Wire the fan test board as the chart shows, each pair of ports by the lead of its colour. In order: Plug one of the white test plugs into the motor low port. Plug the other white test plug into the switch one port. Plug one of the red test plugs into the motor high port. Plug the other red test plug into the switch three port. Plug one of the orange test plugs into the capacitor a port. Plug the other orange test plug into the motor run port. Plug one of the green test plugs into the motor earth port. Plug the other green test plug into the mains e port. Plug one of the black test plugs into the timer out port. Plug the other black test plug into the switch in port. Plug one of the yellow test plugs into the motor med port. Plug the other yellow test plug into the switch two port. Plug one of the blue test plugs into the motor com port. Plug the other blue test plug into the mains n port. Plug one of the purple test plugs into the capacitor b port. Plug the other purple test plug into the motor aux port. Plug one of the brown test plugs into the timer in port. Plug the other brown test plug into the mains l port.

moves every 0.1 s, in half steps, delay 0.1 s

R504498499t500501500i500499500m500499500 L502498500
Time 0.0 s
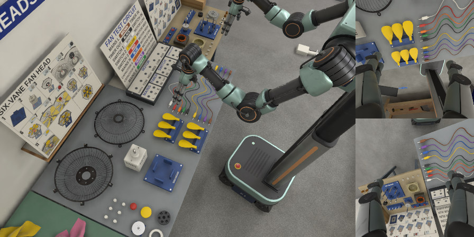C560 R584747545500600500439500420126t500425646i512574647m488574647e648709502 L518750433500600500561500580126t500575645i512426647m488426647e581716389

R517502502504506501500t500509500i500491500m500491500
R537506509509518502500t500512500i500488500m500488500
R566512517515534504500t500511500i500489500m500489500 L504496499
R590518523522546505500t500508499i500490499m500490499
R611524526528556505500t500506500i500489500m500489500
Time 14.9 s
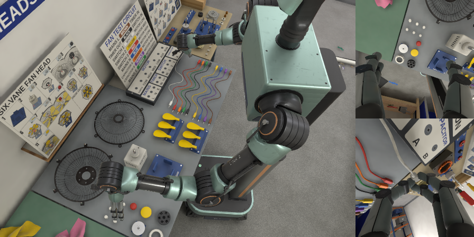C560 R524797545514583553453458578000t500492644i512513647m488498642e586715495 L457750309500600500505500600126t500575645i512426647m488426647e533716308

R419466481464548564500t500526484i500469483m500487492
R421474480464546564500t500526484i500468482m500487492
R423480480464546564500
R425486481467546566500
R430490482467548566500
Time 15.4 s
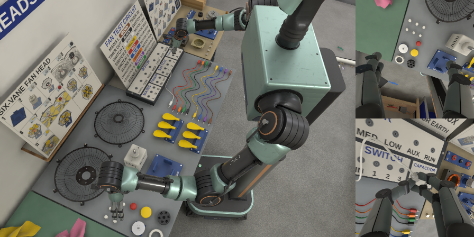C560 R500790539474593525516479596000t500493643i512513647m488496641e587705506 L457750309500600500505500600126t500575645i512426647m488426647e533716308

R434498483464548564500
R438506482466544562500
R441524486476532547500
R443544485488520528500
R457550486
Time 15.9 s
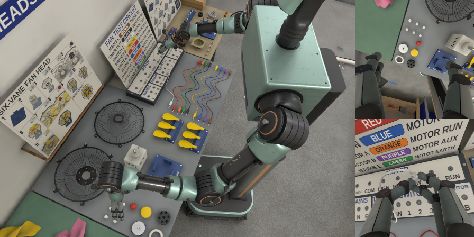C560 R483791535440578518549518585000t500493643i512513647m488496641e586710501 L457750309500600500505500600126t500575645i512426647m488426647e533716308

R481544490
R500526498t500524486m500488493
Rt500519490i500472485m500493496
R504498501500500502500t500513494i500476488m500497498
Rt500508497i500480491m500501500
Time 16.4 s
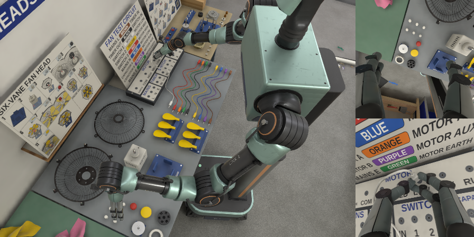C560 R478800534437576519551522583000t500492644i512513647m488497642e577716493 L457750309500600500505500600126t500575645i512426647m488426647e533716308

Rt500509496
Rm500499500
hold
hold
R504502499501500504500
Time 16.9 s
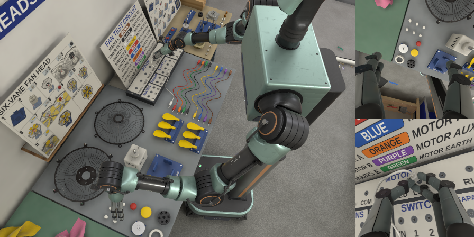C560 R478800534437575519551522583000t500491645i512513647m488498643e577716493 L457750309500600500505500600126t500575645i512426647m488426647e533716308

R504506501501500506500
R504508501
R500506500
R501510498
R501510498
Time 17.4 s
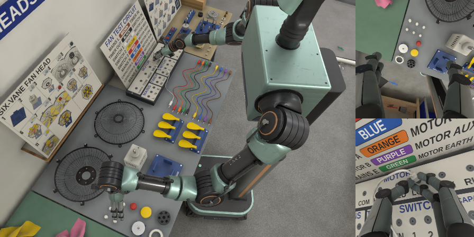C560 R478802534435574519550523583000t500491645i512512647m488498643e576717492 L457750309500600500505500600126t500575645i512426647m488426647e533716308

hold
Rt500514494i500479490m500496498
Rt500517491i500476488m500493496
Rt500520489i500474486m500491495
R502502500t500524486i500470483m500489493
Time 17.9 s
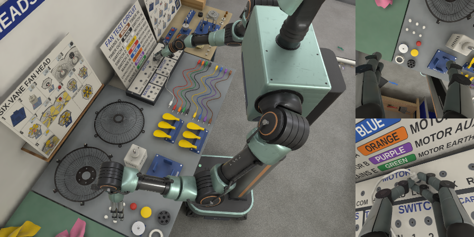C560 R478803534435574519550523583000t500491645i512512647m488497642e575717492 L457750309500600500505500600126t500575645i512426647m488426647e533716308

R502508500t500527483i500468481m500487491
R504512499t500526484m500488492
R504510499t500526484
Ri500467481
hold
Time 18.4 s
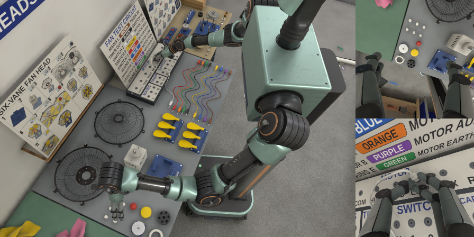C560 R478805534435573519550523583000t500492644i512512647m488495641e574717491 L457750309500600500505500600126t500575645i512426647m488426647e533716308

hold
R504506499
R504510499
R504514499
R506516501
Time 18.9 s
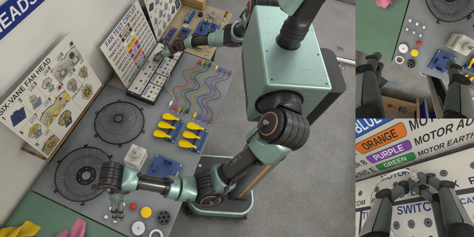C560 R478805534435573519550523584000t500492644i512512647m488495641e574718491 L457750309500600500505500600126t500575645i512426647m488426647e533716308

R506518499
R506522499
R506524499
R506522499
R508520498t500528481i500471485
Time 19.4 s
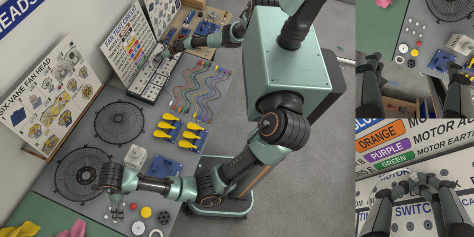C560 R478807534434573520550523584000t500492644i512512647m488495641e572718490 L457750309500600500505500600126t500575645i512426647m488426647e533716308

hold
hold
hold
R510510500t500522488i500477490m500491495
R510502500t500508496i500492497m500497498
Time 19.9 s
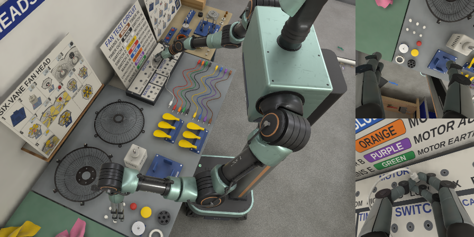C560 R477807534434572520550523584000t500493643i512513647m488495641e571718490 L457750309500600500505500600126t500575645i512426647m488426647e532716308

R510500500t500499500i500501500m500501500
R512496497i500499500
R521482495t500500499i500501500m500501500
R531460490t500499499i500502499m500503500
R539434482t500494500i500505499m500512502
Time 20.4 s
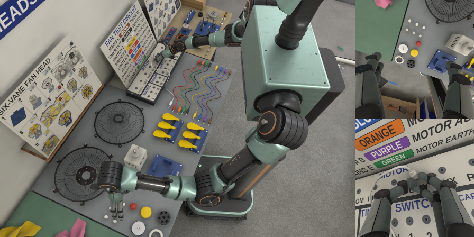C560 R480805533435574519550523583000t500490643i512514648m488497641e576718491 L457750310500600500505500600126t500575645i512426647m488426647e533716308

R544418471500496502500t500493501i500504499m500516504
R550410451508472506500t500493502i500502500m500516505
R550418434513446511500m500511504
R538440437513444511500t500497501m500507502
R522468456511456510500
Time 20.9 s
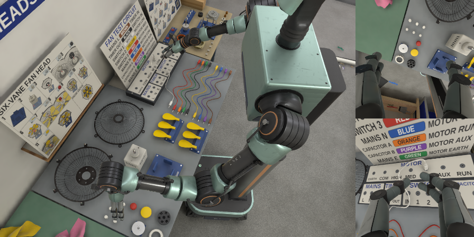C560 R492785522429570507528518594017t500482645i512518647m488515646e599704504 L457750309500600500505500600126t500575645i512426647m488426647e533716308

R512484466508466508500
R513486468510468506500
R513484468510468506500m500501500
R516488465510466508500
R517492459510464508500
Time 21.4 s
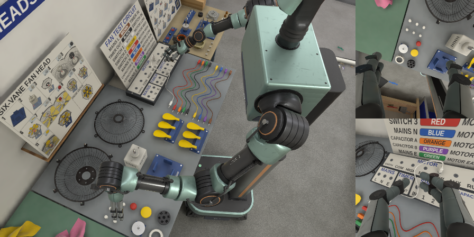C560 R495781512425565489494510599019t500481645i512518647m488518646e603696509 L457750309500600500505500600126t500575645i512426647m488426647e533716308

R517494453510460508500
R514494449511458510500
R514496449513456509500
R522506429517442512500
R526516405520424516500
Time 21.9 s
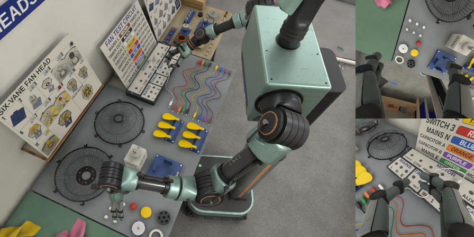C560 R499780500428562470460499592020t500481645i512518647m488518646e604696509 L457750309500600500505500600126t500575645i512426647m488426647e533716308

R527528392523412519500
R525538393525410519500
R522552404525414517500
R517564420524422513500
R511570442517442510500
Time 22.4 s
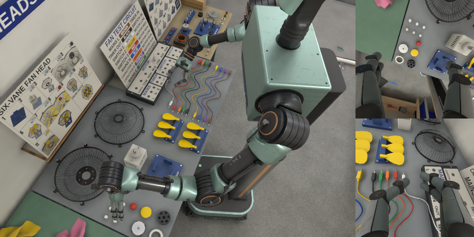C560 R505790473455563437411474538020t500481645i512518647m488518646e600710497 L457750309500600500505500600126t500575645i512426647m488426647e533716308

R506564468510466506500
R506542484504484501500
R505516495
hold
hold
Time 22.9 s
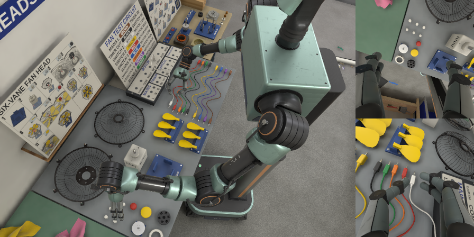C560 R507802466467565432406469515020t500481645i512518647m488518646e590720487 L457750309500600500505500600126t500575645i512426647m488426647e533716308

R494508491
R485522481
R479534474
R482538476
R489538482502500501500
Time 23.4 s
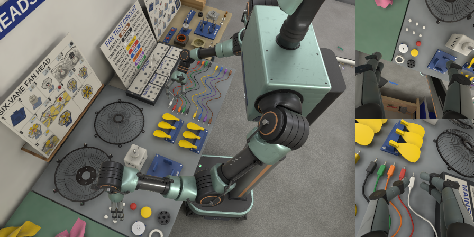C560 R503807463467565432406469515020t500481645i512518647m488518646e585722483 L457750309500600500505500600126t500575645i512426647m488426647e533716308

R496536491t500504500i500495500m500496500
R496528501
R495518503t500504500i500494500m500495500
R495508503t500499500i500494500m500495500
Ri500494500m500495500
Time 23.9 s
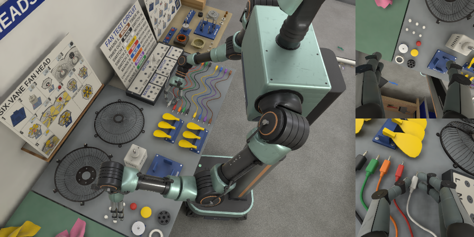C560 R501815461467566432406469515011t500485645i512513647m488514646e577724478 L457750309500600500505500600126t500575645i512426647m488426647e533716308

Ri500494500m500495500
Ri500494499m500495500
Rm500495500
Rt500505498i500496498m500496498
Rt500518492i500487493m500487493
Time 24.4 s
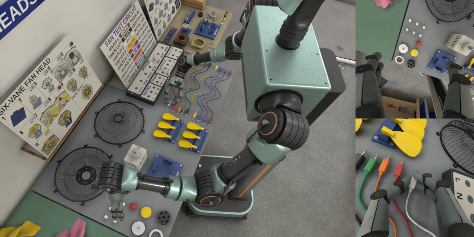C560 R501815461467566432406468515007t500483645i512505646m488508647e576724478 L457750309500600500505500600126t500575645i512426647m488426647e533716308

Rt500529484i500480488m500479487
Rt500529483i500480488m500475485
R502498500t500525486i500486492m500471484
Rt500523487m500470483
R502488501
